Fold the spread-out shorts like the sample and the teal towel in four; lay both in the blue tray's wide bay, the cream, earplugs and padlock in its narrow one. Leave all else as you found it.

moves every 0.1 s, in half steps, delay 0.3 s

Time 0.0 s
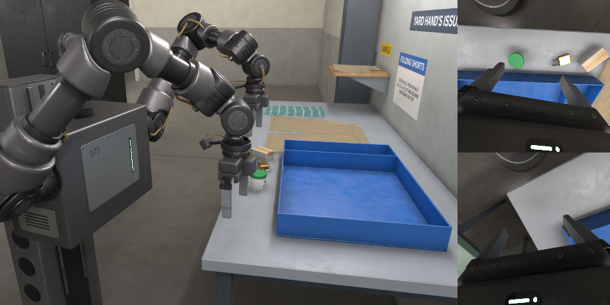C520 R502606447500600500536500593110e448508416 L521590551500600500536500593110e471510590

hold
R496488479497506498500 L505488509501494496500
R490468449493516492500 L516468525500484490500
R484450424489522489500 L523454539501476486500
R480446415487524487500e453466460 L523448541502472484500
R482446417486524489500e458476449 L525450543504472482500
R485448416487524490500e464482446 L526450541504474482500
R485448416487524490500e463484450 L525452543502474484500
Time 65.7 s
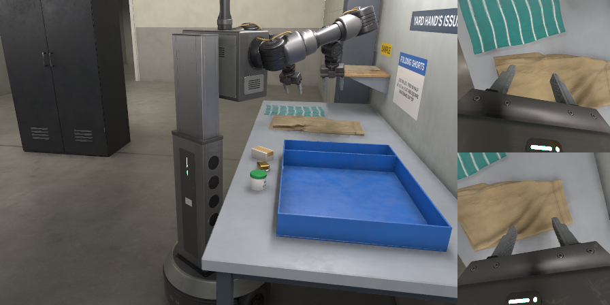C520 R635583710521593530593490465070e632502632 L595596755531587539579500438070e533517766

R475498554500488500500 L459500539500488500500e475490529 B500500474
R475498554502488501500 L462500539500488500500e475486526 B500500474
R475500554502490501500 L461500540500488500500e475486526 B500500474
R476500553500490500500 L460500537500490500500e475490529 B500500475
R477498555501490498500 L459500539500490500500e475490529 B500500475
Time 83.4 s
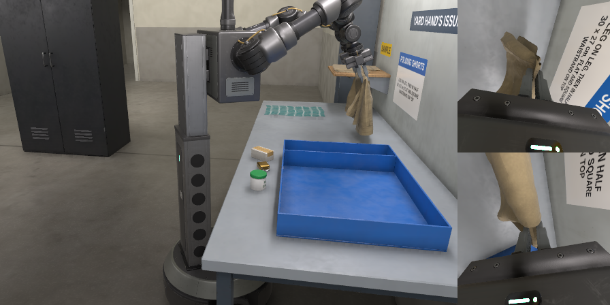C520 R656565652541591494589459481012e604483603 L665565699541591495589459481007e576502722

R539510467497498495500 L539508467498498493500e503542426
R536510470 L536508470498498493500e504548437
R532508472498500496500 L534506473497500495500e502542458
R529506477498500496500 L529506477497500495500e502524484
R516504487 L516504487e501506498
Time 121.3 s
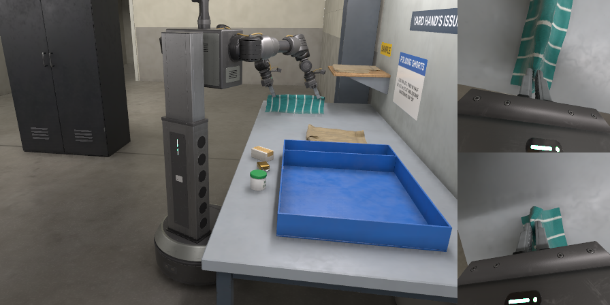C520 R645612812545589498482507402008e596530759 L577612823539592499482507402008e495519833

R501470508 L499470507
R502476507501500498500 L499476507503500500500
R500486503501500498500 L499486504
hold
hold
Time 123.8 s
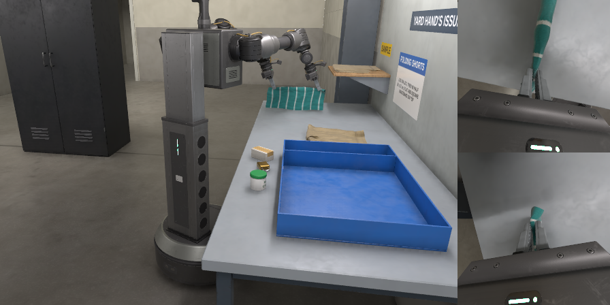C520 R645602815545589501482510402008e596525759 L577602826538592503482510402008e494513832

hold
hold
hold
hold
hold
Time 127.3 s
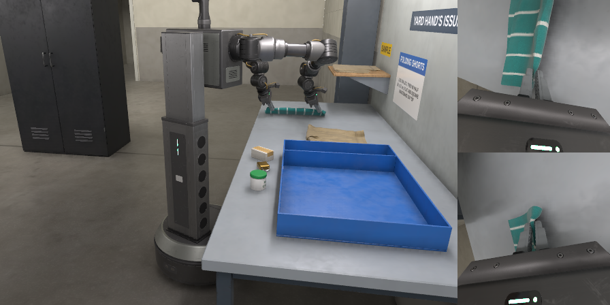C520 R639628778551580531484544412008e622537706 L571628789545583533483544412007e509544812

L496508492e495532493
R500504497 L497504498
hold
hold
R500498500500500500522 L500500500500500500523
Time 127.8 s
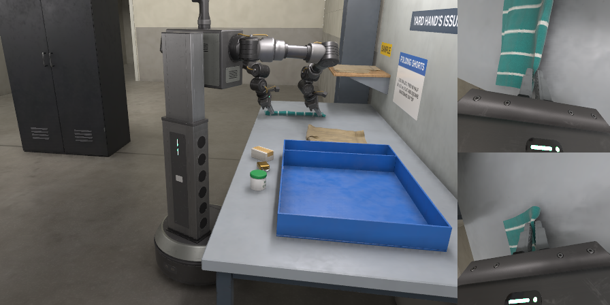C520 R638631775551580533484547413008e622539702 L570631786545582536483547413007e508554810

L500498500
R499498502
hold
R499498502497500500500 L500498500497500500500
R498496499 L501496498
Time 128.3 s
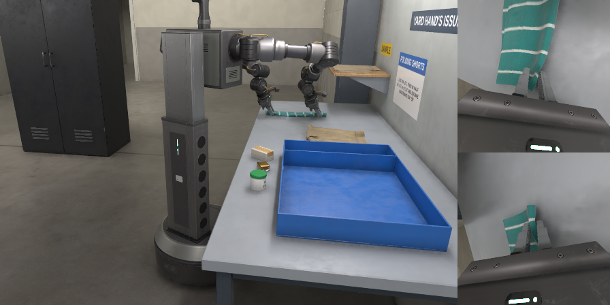C520 R638631775551580533484547413028e622539702 L570631786545582536483547413031e508554810

R496496492492500501500 L499496492492498501500
R495496483488500503500 L497496485488500503500
R495494481485500503500 L495496481485500503500
R496494479485500503500 L495494481485500503500
R496496479483500502500 L495494478483500502500
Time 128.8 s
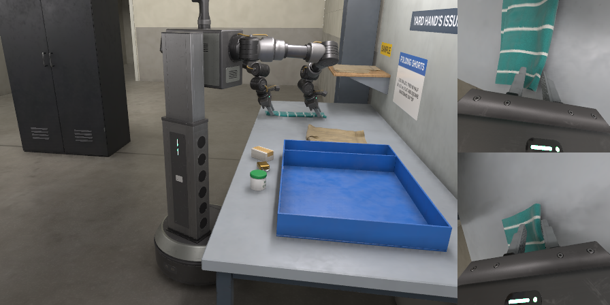C520 R638630774550582529483542411030e622538704 L570630785544584531483542411030e507554811

R496496479483500502500 L496494476483500502500
R495494481483500502500 L496496479485500503500
R495490481483500505500 L496490482485500503500
R497468490482500504500 L497470490482500504500e495468522
R502444501482500504500 L499446502480500502500e494432536
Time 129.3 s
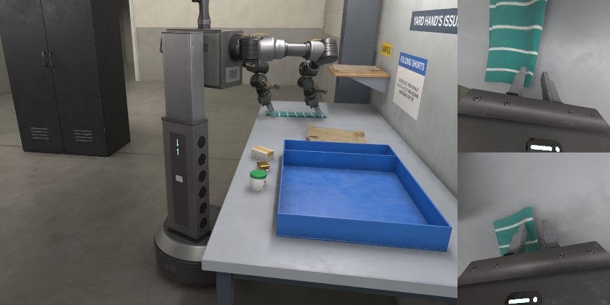C520 R637629769548586517483529406030e622535708 L569629779542589519482529406030e505554814

R500428510480500502500 L501430511479500504500e492420539
R500432510480502502500e487444546 L500432510481500505500
R499454507486502502500e488454534 L501454506488500503500
hold
hold
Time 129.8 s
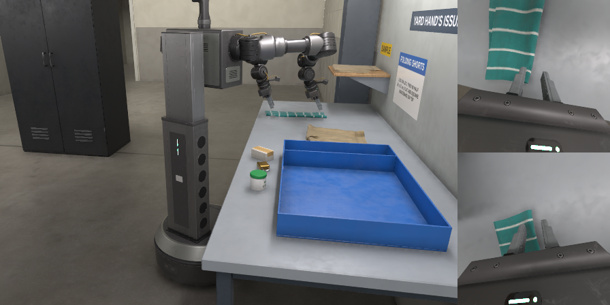C520 R637616768546589504482513402030e620525715 L569617779539592505482513402030e504541822

hold
hold
R491494505498488503530 L481484518493486502539e491468518
R483486509495478506500 L463468537489474504500e480444535
R477484513492472507500 L452462548487466507500e472438542
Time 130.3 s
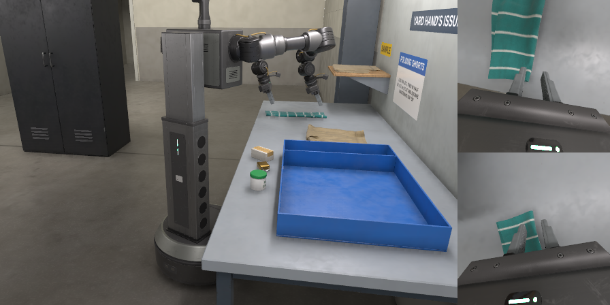C520 R637614769545589501482510402030e619523717 L569615780539592503482511402030e503540823

R476486511493472505500 L452470544487466507500e469448539
R476492511495472506500 L454478545487464507500e467450538
R479492511495472506500 L454478545487464507500
R479492511495470506500 L455478544488466508500e466474537
R477492510495470506500 L454480545489466507500e463464534
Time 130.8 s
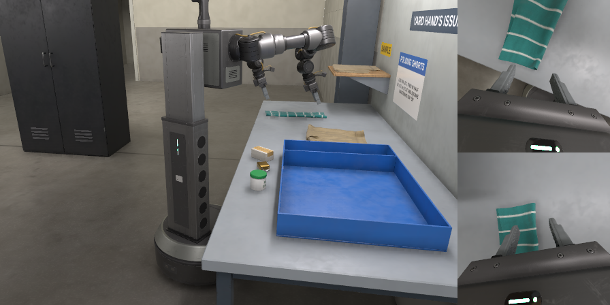C520 R632611771540592506503505400060e619520716 L559607790534594503509500400069e496527832

R477492510496470505500 L453482547489464507500e460464535
R477492510496472505500 L451482546489464507500e461476533
R479490511498472503500 L455482544489464507500e461468530
R477492510498470503500 L454484545489464507500e462466526
R477494510498470503500 L454484545491464508500e456472529
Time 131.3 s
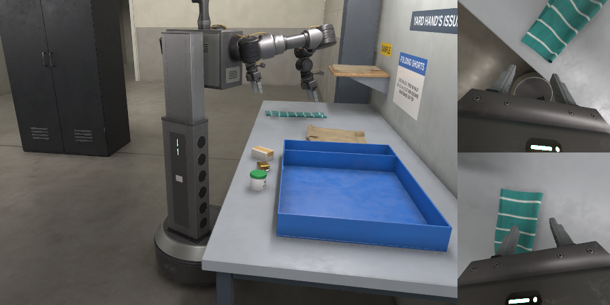C520 R626609774533594511528502404060e619519714 L547602801527596502539491408069e487520841

R479492511498470503500 L454482545491464508500
R476494511498470503500 L454484545491464508500
R476494511498470503500 L454484545492464507500e455474525
R479494511499470502500 L454484545492464507500e457466519
R479492511499470502500 L452484544494464508500e457472519
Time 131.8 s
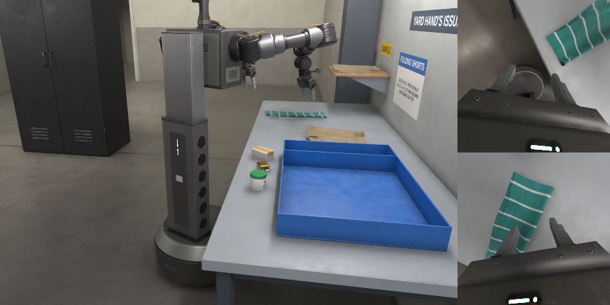C520 R621608776527595517552500415060e620517712 L536598812521598502566487426069e476514848

R477494510499470502500 L452486544494464508500e455484521
R477494510499470502500 L454486545494464508500e453486521
R477494510500468500500 L454486548494464508500e457472512
R479492511502470501500 L454486545494464508500e457468509
R477492510502470501500 L452486544497464508500
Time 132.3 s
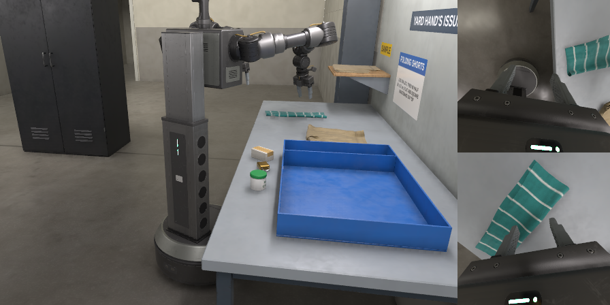C520 R615606779521595522573500431060e620516711 L524595824514599501587488451069e464508854

R478494508502470501500 L454486542497464508500
R476494511503468500500 L454486545497464508500
R477494513503468500500 L453486547497464508500e458480508
R476494511501468498500 L454486545497464508500e460470502
R477494510502468497500 L454486545498464509500e459474503
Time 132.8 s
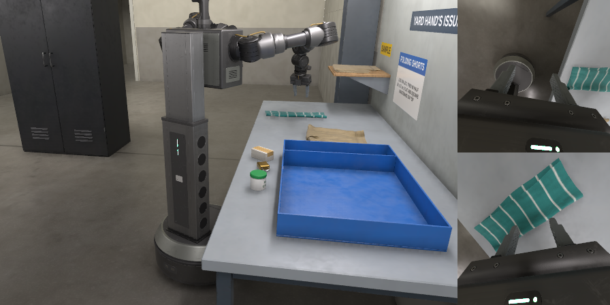C520 R609605782514595528588501453060e620516709 L512591835508600501598493481069e453503857

R478494508504470498500 L454486542498464509500e462488506
R480494509504472498500 L457488542499466507500e465492506
R485496506503482500500 L472492529499478504500
hold
R500500500 L499500502502498501500
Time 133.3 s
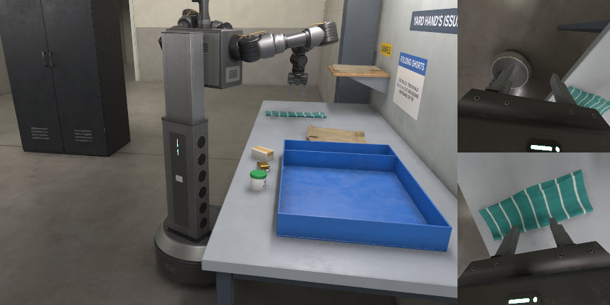C520 R603603785507594533598500480060e620516708 L500587847501600500599499515069e443499858

R503500500500500500500 L501500498
hold
R500500500
R499514504
R502540514
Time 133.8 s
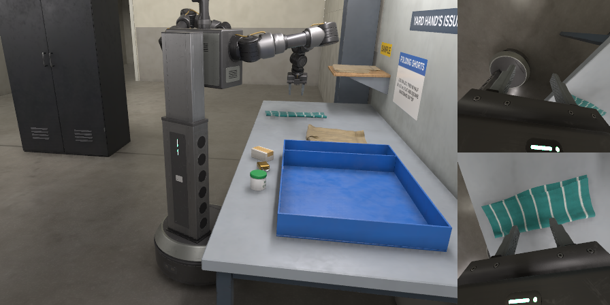C520 R603603785506594534598500482060e620516708 L499587848500600501599500517069e442498858

R505560522497498500500
R509568525
R509568527497498500500e495532539
R507568526e494536536
R506564525497500500500
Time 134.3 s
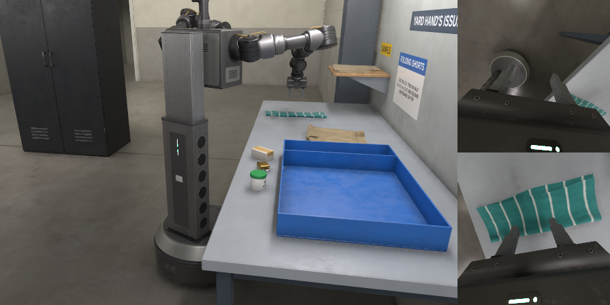C520 R604613788506594532598500483060e620523713 L499587848500600501599500517069e442498858

R507564523
R505556519
R503538510500498500500
R500520503
R500514497
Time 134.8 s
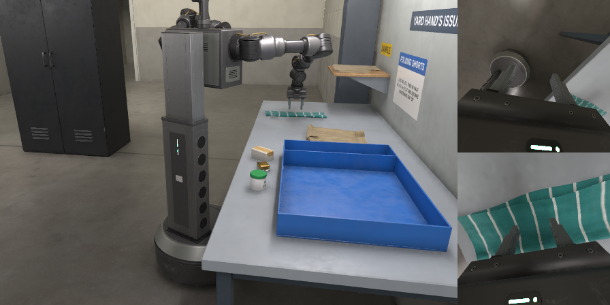C520 R606629794505595530599500483060e618532722 L499587848500600501599500517069e442498858

R498514499
R500516500
R500514500
hold
hold
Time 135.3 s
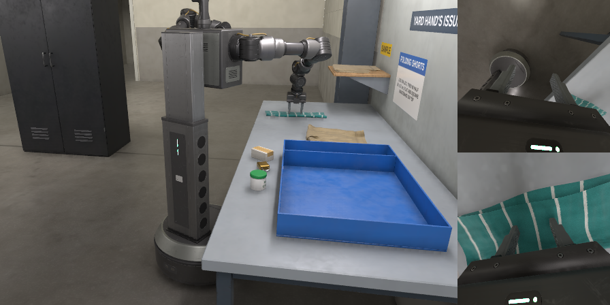C520 R606634795505595531599500484060e618535723 L499587848500600501599500517069e442498858

hold
R500502500500500500492
hold
hold
hold
R500502500500500500495
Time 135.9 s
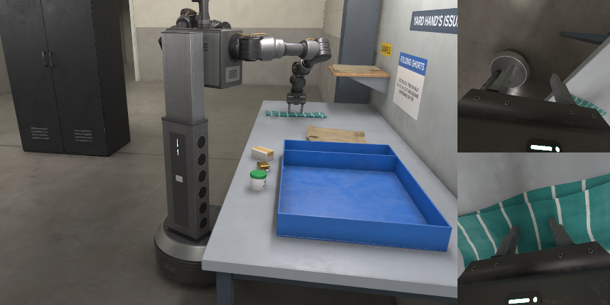C520 R606635795505595531599500484052e618536723 L499587848500600501599500517069e442498858

hold
hold
hold
R500502500500500500493
hold
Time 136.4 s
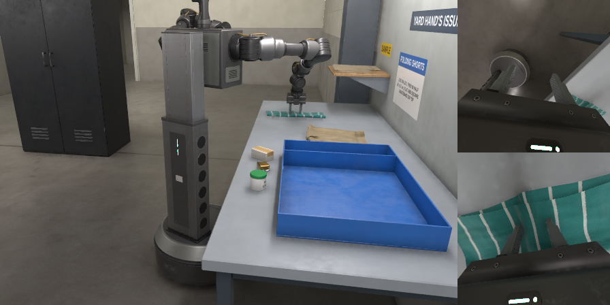C520 R606635795505595531599500484047e618536723 L499587848500600501599500517069e442498858

hold
hold
R501502498500500500494
hold
hold
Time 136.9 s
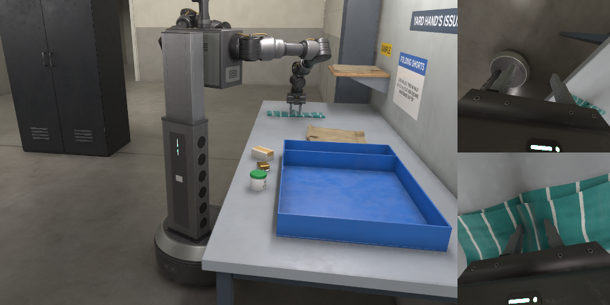C520 R606635795505595531599500484040e618536723 L499587848500600501599500517069e442498858

hold
R500502500500500500494
hold
hold
hold
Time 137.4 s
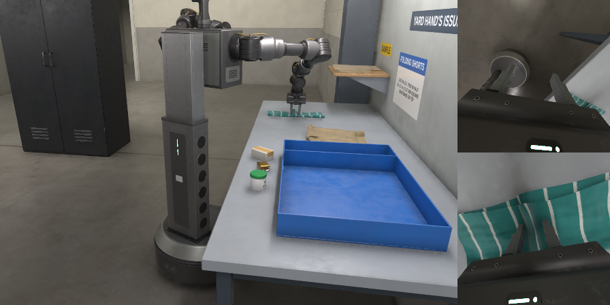C520 R606635795505595531599500484029e618536723 L499587848500600501599500517069e442498858

R500502500500500500494
hold
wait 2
R500502500498500499494
hold
hold
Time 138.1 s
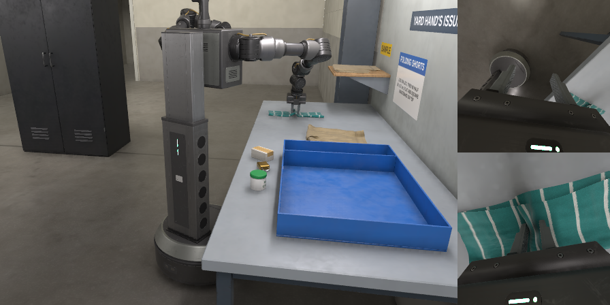C520 R606635795505595531599500484023e618536723 L499587848500600501599500517069e442498858

hold
R500502500500500500494
hold
R500502500500500500496
hold
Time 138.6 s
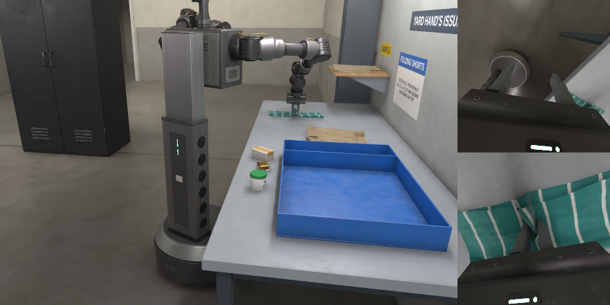C520 R606635795506595530599499484012e618536724 L499587848500600501599500517069e442498858

hold
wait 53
R501484498
R501466498
R502452501500502500495
R500446500
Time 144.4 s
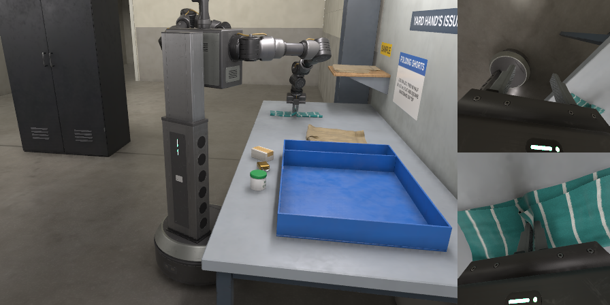C520 R606634795506595530599499484005e618535723 L499587848500600500599500517069e442498858

R500442500500500497500e500456497
R500440500498500496500
R500438500
R501436498500502497500
R501436496499502494500
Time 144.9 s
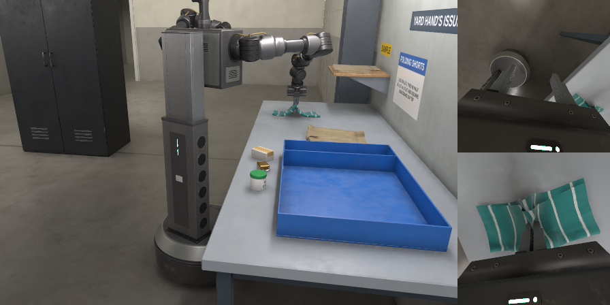C520 R606621795507595530599498483003e618526722 L499587848500600500599500517069e442498858

R503436492499502494500
R508434483498502493500
R515430471496504492500
R522430456495504491500
R527432443495504491500e499450453
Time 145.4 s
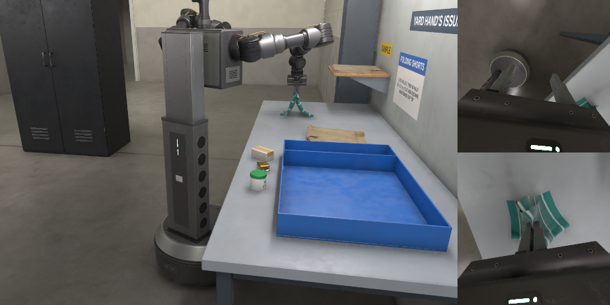C520 R607603792512595529598493481003e618516719 L499587848500600500599500517069e442498858

R532444436495502491500
R536456435495502491500
R538476439493502492500
R542490441495504493500
R542500444495502493500 L500500500
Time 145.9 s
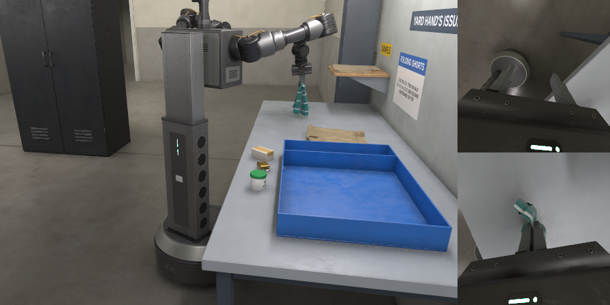C520 R614589779520595526597485480003e618506707 L499587848500600500599500517069e442498858

R543500445498502493500
R546500445498502493500
R549500444497502495500e501506447
R551502448497502495500
R553502450497502495500
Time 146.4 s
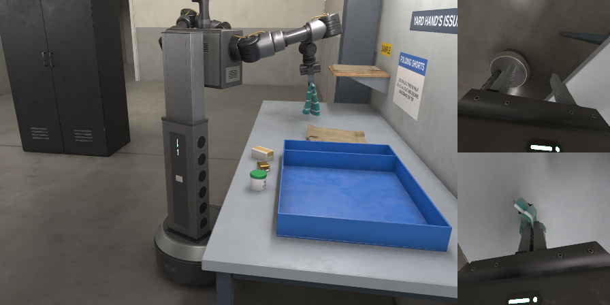C520 R625588765525594522595479478003e619508693 L499587848500600500599500517069e442498858

R553502450497502495500
R553502450498504496500
R550502453
R550504456498502496500
R548504459
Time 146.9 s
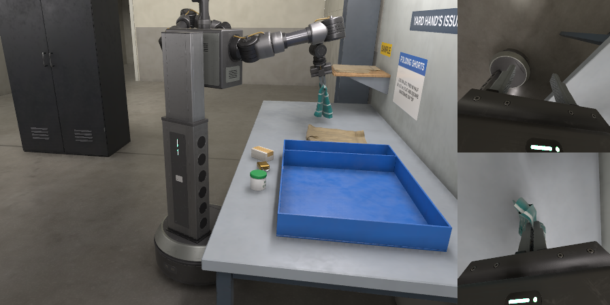C520 R638589752529594519594476477003e619511680 L499587848500600500599500517069e442498858

R545504462
R540502468500502497500
R535502472e496506482
R522502482e496496486
Re498498496
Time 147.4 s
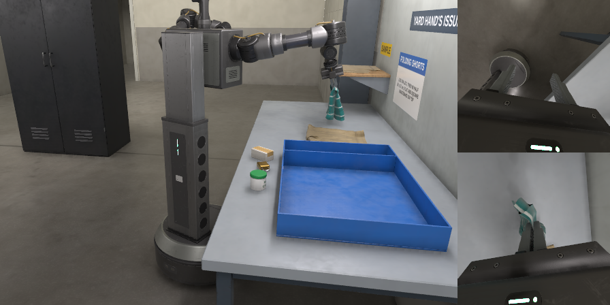C520 R650590742531593518594474476003e618515671 L499587848500600500599500517069e442498858

hold
hold
hold
hold
hold
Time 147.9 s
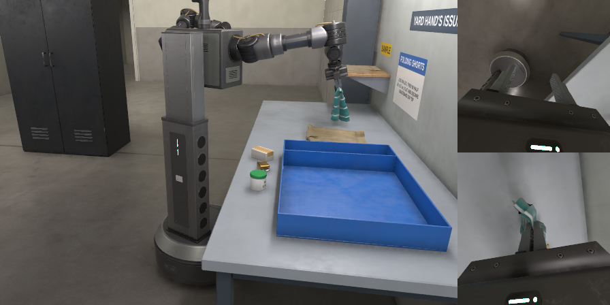C520 R653590740532593518593473476003e618515670 L499587848500600500599500517069e442498858

hold
R498498499
hold
hold
hold
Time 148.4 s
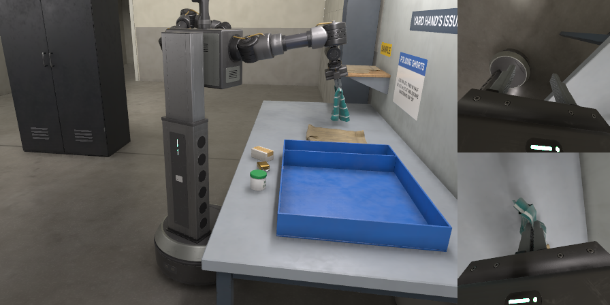C520 R652590740532593518593473476003e618515669 L499587848500600500599500517069e442498858

hold
hold
hold
hold
hold
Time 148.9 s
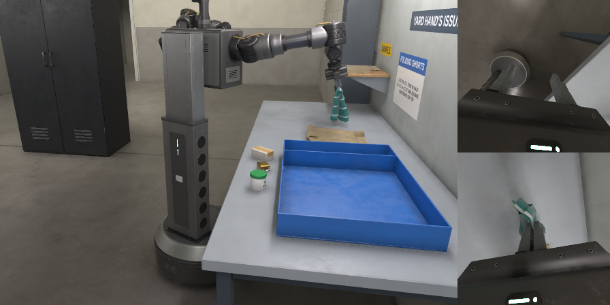C520 R652590740531593518593473476003e618515669 L499587848500600501599500517069e442498858

hold
R496508502
R490516503500500497500
R486522502
R485522503500502497500
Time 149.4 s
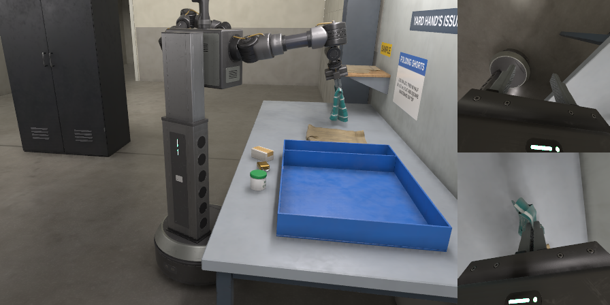C520 R652590740531593518593473476003e618516669 L499587848500600501599500517069e442498858

R482522504500502497500
R479520504498500496500
R475516503499500494500
R471514505
R467514507500502497500
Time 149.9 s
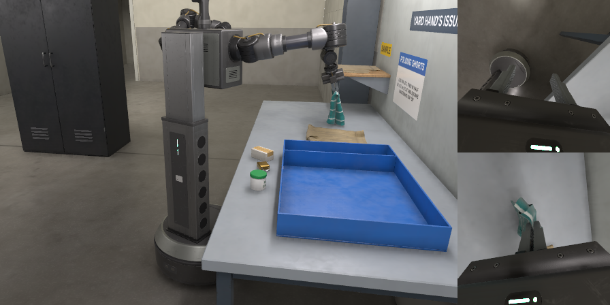C520 R648596741534592517592470476003e619517671 L499587848500600501599500517069e442498858

R464512507498502496500
R461510507499502494500
R458510508499500494500
R457512506498500496500
R457512506498502496500
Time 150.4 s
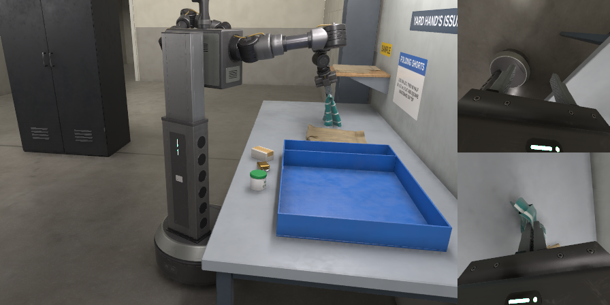C520 R640599742538591516591467475003e619517674 L499587848500600501599500517069e442498858

R458516508499502494500e505488542
R461518507499502494500
R463520509499502494500
R461522507498502496500
R463522509499500494500
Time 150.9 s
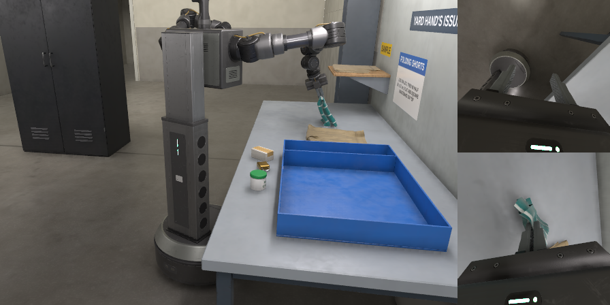C520 R629603744542589515589463474003e621516683 L499587848500600501599500517069e442498858

R464524507498500493500
R465526506498502493500
R464526507499502494500
R464528507499502494500
R465530506499502494500e490502584
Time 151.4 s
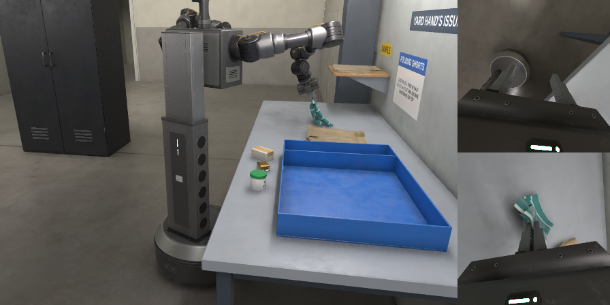C520 R620609746547587514587458473003e621516698 L499587848500600501599500517069e442498858

R468530505498502493500e484496594
R471528505e477502594
R469530506498500496500
R471532505499500494500e471518592
R475530503499502494500e464516594
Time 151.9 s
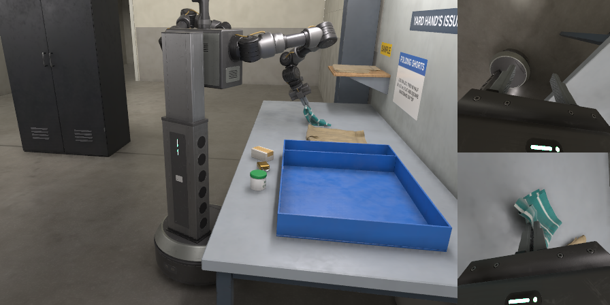C520 R611617747551585512584454472003e618518719 L499587848500600501599500517069e442498858

R476528504499502494500e464520584
R478528505498502496500e466526572
R479528504498502496500e464524568
R482526504498502496500e464524561
R483524502498500496500
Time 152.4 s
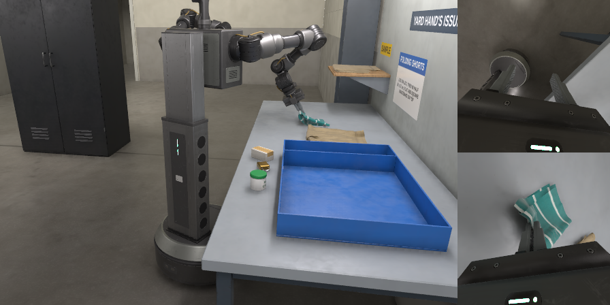C520 R605624749554583511582450472003e610523739 L499587848500600500599500517069e442498858

R486522502498500496500
R488520503
R492512501
R494504501501500498500
R498500499
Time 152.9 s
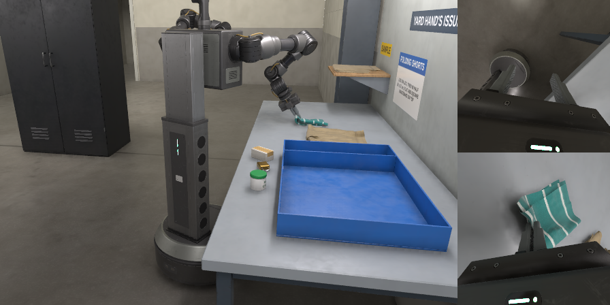C520 R601630749557582510580447472003e603530751 L499587848500600501599500517069e442498858

hold
hold
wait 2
R503500500
hold
hold
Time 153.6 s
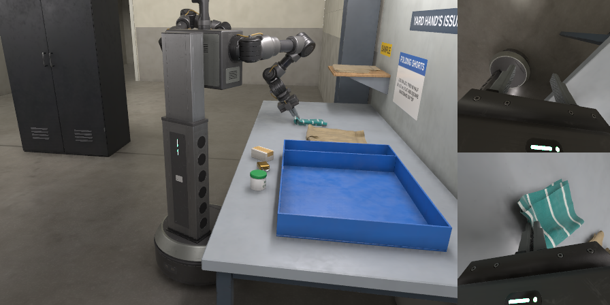C520 R601630749557581510580447472003e602531753 L499587848500600500599500517069e442499858

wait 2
R500500500500500500527
hold
R500498500
hold
R500498500500500503500
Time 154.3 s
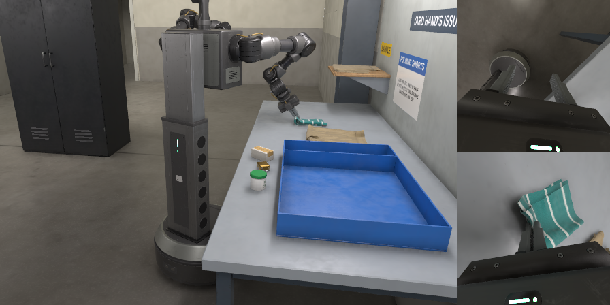C520 R601630749557581510580447472007e602531752 L499587848500600500599500517069e442499858

R500498500
R498498499500500503500
R491498498501498508500
R483496502502496514500
R479494504504496518500
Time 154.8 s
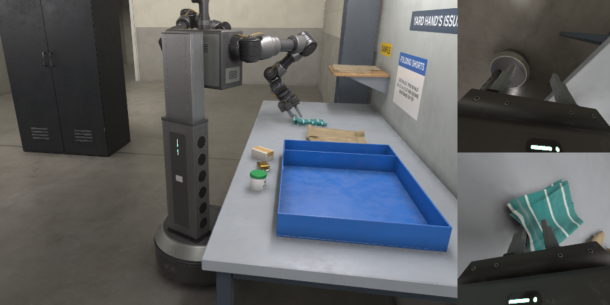C520 R601630749556582510581449472030e604530750 L499587848500600501599500517069e442499858

R479494504504496518500
R479496504504496518500
R479496504504494518500
R478494505504494518500e533498429
R479490504505496519500e535504418
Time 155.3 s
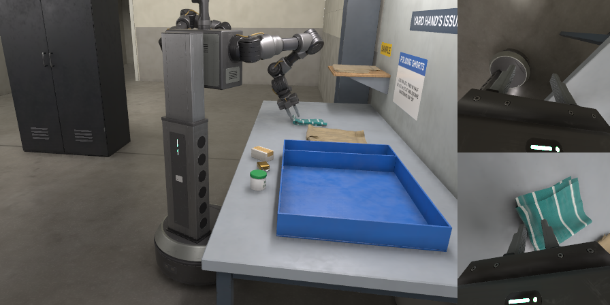C520 R596629750544589514588461474030e611526738 L499587848500600500599500517069e442499858

R489468501507496523500e540494381
R498444499509494525500e540488343
R506426499512492527500e530482327
R508424496510492526540
R519428492508494519500
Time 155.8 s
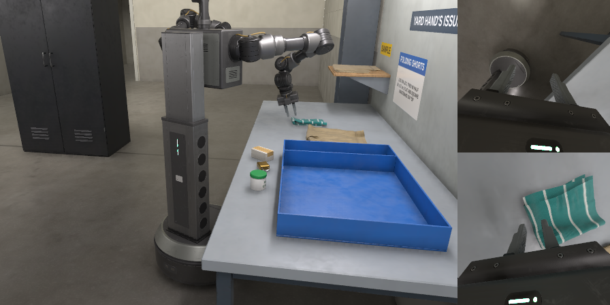C520 R593623751526594520595479476030e620524713 L499587848500600500599500517069e442498858

R530434485505496509500
R538440481503498502500
R542438479
R542438479502500501500
R540438478503500502500
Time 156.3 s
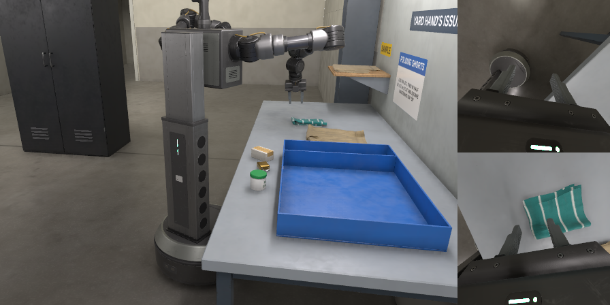C520 R600604748512595527598493480070e621519682 L499587848500600500599500517069e442498858

R540438481503500502500
R538444481
R524464489502500501500
hold
hold
